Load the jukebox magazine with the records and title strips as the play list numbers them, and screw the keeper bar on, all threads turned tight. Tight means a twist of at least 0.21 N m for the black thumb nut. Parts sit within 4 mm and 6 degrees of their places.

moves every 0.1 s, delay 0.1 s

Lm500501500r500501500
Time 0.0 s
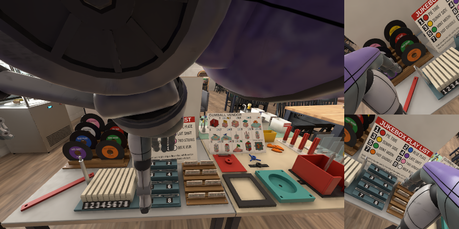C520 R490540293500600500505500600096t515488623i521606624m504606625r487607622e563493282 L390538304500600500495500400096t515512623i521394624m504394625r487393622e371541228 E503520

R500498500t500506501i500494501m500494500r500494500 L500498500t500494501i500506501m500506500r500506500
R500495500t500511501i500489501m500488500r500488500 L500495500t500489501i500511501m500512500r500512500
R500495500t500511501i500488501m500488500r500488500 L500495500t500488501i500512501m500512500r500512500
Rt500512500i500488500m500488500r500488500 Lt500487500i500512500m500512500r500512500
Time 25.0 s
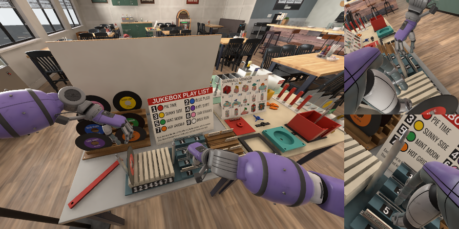C542 R524628319497600504463495593015t515532624i521562626m504562625r487562621e604569262 L444597323514596475404508474015t516468624i521438625m504438625r487437621e379540267 E506542

R541497535499503500500e512481498 L453498531501468506500
R544499537499503499500 L450501533502467507500
R543500536499503499500 L453501531502468507500
R545500538499503499500 L456501528502467507500
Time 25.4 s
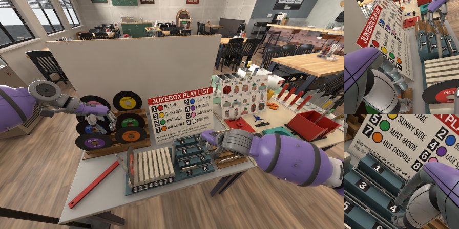C542 R540626332498600503466496594014t515532624i521562626m504562625r487562621e607563261 L427596335515597483421501439015t516468624i521438625m504438625r487437621e377538262 E506542

R544500537500503500500 L463501524503467507500
R544500537500503500500 L466501522503467507500
R543500535499503499500 L469501522502468507500
R543500536499503499500 L468501523502467507500
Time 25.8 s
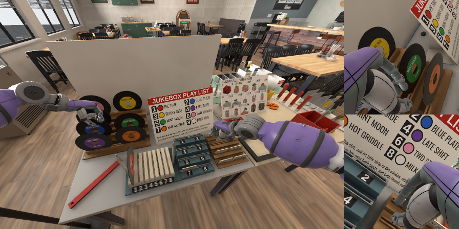C542 R561626349498600502471498596014t515532624i521562626m504562625r487562621e607558265 L408596347511599493465497406015t516468624i521438625m504438625r487437621e375537258 E506542

R543501537500503499500 L468501522502467508500
R543503536500503499500 L473502519502467508500
R540506534500503499500 L478505517503470507500
R527519523 L483515513502481505500
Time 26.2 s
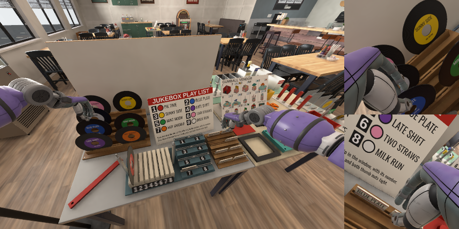C542 R579627365499600500475500597014t515532624i521562626m504562625r487562621e601559273 L395597356503600499513498401015t516468624i521438625m504438625r487437621e377538262 E506542

R513530511 L488524509e505504512
R504530502500500499500 L494526504
R501521500 L498521501
R500511500500500499500 L501514499
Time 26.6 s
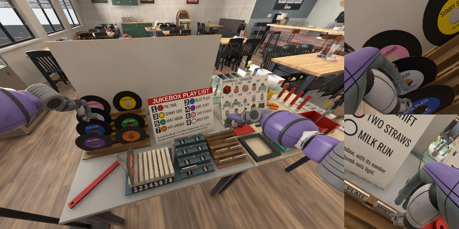C542 R585637369499600500475500597014t515532624i521562626m504562625r487562621e594564277 L390605360500600500525500403015t516468624i521438625m504438625r487437621e378539265 E506542

L501504500
hold
hold
Rt500503500i500496500m500497500r500498500 Lt499498500i500503500m500502500r500503500
Rt500505500i500494500m500495500r500496500 Lt499495500i500505500m500504500r500505500
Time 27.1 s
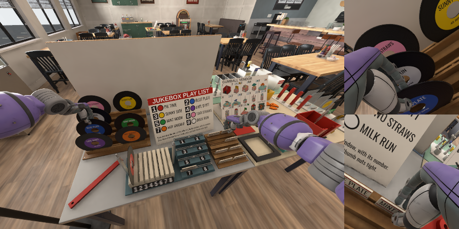C542 R585639370500600500475500597014t515532624i521562626m504562625r487562621e593565278 L391608360500600500524500403015t516468624i521438625m504438625r487437621e378540265 E506542

Rt500505500i500493500m500495500r500496500 Lr500505500
Rt500505500i500493500m500495500r500495500 Lt500496500i500505500m500504500r500505500
Rt500505500i500494499m500495500r500495500 Lt500496500i500505500m500504500r500505500
Rt500505500m500495500r500495500 Lt500496500i500505500m500504500r500505500
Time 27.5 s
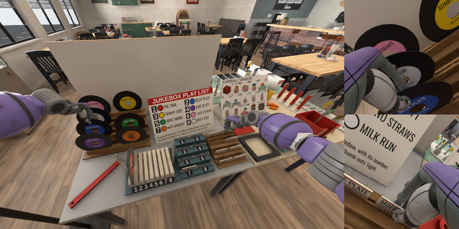C542 R585639370500600500475500597001t515538625i521554627m504555625r487556621e593565278 L391608360500600500524500403004t515463624i521444626m504443625r487444622e378540265 E506542

Rt500504498i499495498m500500499r500493500 Lt500496500i500505500m500504500r500504500
Rt501510496i499493498m500500499r500494500 Lt501500500i500501500m500504500
Rt502515494i499491497m500498498r501498499 Lt501495498i500503498m500500499
Rt502516494i499491497r501497499 Lt501488496i500506497m500500499r501502499
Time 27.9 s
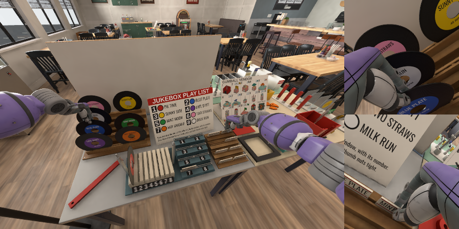C542 R585639370500600500475500597000t515538625i521552626m504554625r487551622e593565278 L391608360500600500524500403000t515462625i521447626m504447625r487447622e378540265 E506542

R500499500m500497499 L500498500t501482494i500506497m500501499r501503499
R500492500i499490496r501497499 L500489500t501483494i500505497m500502499
R500483500r501496498e511488498 L500477500i499505497r500502499
R500472500e515482496 L500465500t501485494i499505497
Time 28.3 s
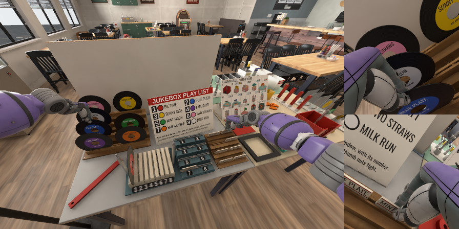C542 R585638369500600500475500597000t515539624i521552626m504553625r487552623e594564277 L391607360500600500524500403000t515461625i521449626m504448624r488448622e378540265 E506542

R498465498e516480494 L500456500i499505497
R485467491500499500500 L500446500
R471475482501498499500m500499499r500499499 L501438500
R460488475501498498500 L501435499
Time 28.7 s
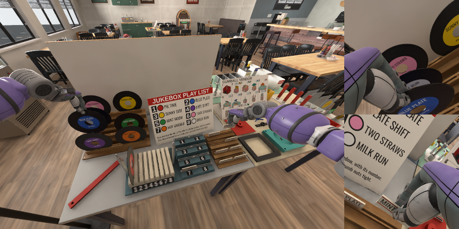C542 R580624367501600500475500597000t516539624i521552626m504552624r488550622e603555272 L391585360500600500524500403000t515461624i520449626m504448624r487449622e377535263 E506542

R457496473501498498500 L503439497500501500500
R454501471500498498500 L513453491500509500500
R454501471500498498500 L525471483500519499500
R455500471501497498500 L535486476500526499500
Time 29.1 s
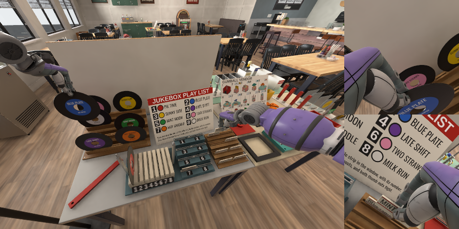C542 R562622355504600502472499596000t515539624i521552626m504552624r487551621e605556269 L395562357500600501515501401000t515461624i520449626m504448624r487449621e376532261 E506542

R454500471501497498500 L542495471501530499500
R454500472501498498500e493507506 L544500469501532499500
R453500471501498497500 L546501468501533499500
R453499471501497497500 L546502468500534499500
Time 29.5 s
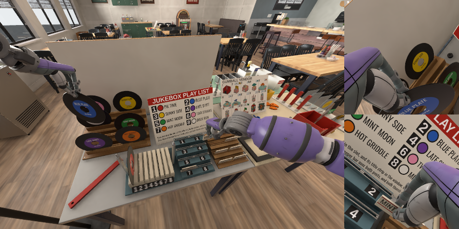C542 R543622343508600505469498595000t515539624i521552626m504552624r487551621e603559270 L412559344501600502472502404000t515461624i520449626m504448624r487449621e374531254 E506542

R454500471500497498500 L546501468500534499500
R455503472500497498500t500515494 L545501469500533498500
R457506473501497497500 L546501468501533498500
R470518481e480516508 L545502469501532498500
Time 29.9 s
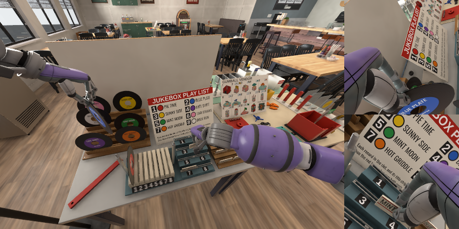C542 R523622331511599506464498593000t515539624i521552626m504552624r487551621e594567275 L431560331503600502430503429000t515461624i520449626m504448624r487449621e374531254 E506542

R484529490 L545502469500532499500
R494531496 L544503471500533499500e505498519
R498526499 L539507474500532499500e507498521
R500515500 L530522480500522499500
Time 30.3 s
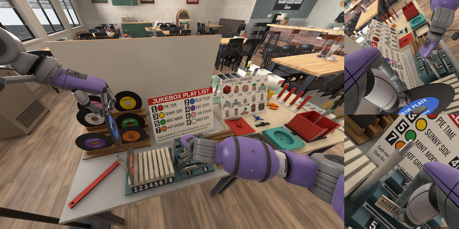C542 R517632327513599507464498593000t515539624i521552626m504552624r487551621e590572275 L448560319504600502407505464000t515461624i520449626m504448624r487449621e375531258 E506542

L521539486499512499500
L511548492
L503549497500501499500
L500550499
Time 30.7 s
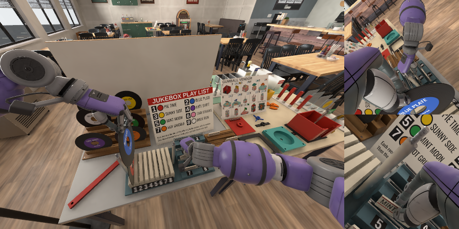C542 R517635326512599507464498593000t515539624i521552626m504553624r487551621e590573274 L457577312505600501401505486000t515461624i520449626m504448624r487449622e376535262 E506542

L500549500
L500542500
L500531500
L500517500
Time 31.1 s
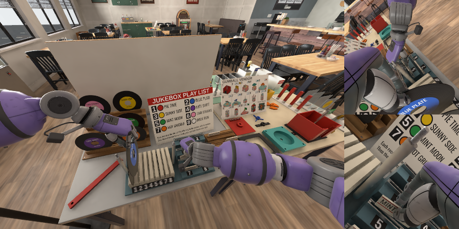C542 R517635326512599507464498593000t515539624i521552626m504553624r487551621e590573274 L458594312506600501401506486000t515461624i520449626m504448624r487449622e377538262 E506542

L500505500
L500500500
hold
hold
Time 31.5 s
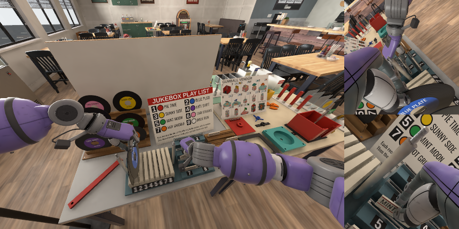C542 R517635327512599507464498593000t515539624i521552626m504553624r487551621e590573274 L457599312506600501401506485000t515461624i520449626m504448624r487449622e377539262 E506542

R500502499502502502500 L500500500500498501500
R501504499504504503500 L501500501500495503500
R501504499 L501500501499494503500
R500504500501501501500 L501501500499495502500
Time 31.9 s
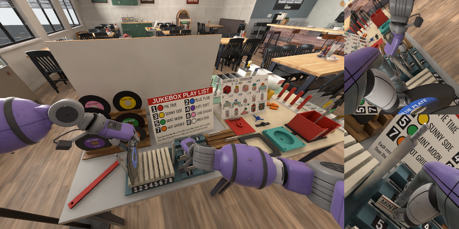C542 R517637326510599510467494594000t515539624i521552626m504553624r487551621e590575272 L458599313503600501402503480000t515461624i520449626m504448624r487449622e377539263 E506542

R498504500 L500504500500497502500
R498505499t500514495i499490496 L500507500500499501500
R498505499 L500510500
R498505499500500502500 L500512500
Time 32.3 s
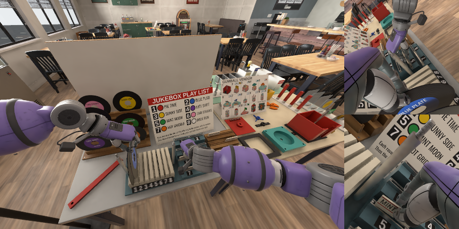C542 R516639326510599510467494594000t515539624i520552626m504552624r487551621e589576272 L458602313501600500403501477000t515461624i520449626m504448624r487449622e377540263 E506542

R499504500499500505500 L500517499e502502503
R503503501498500507500 L500522500e502502504
R504502501498500508500 L500523500
R503502501498500508500 L500522499
